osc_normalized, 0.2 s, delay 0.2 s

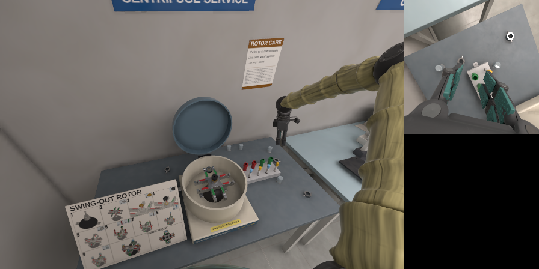R 711 -699 226, -14 -15 -98, -74 67 0, 47. Base. Camera 133 -27 854, 75 -23 -62, -29 -96 0

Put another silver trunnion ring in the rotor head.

[0.028, -0.101, -0.160, 0.005, 0.001, 0.220, 0.16, 0.000, 0.000, 0.000]
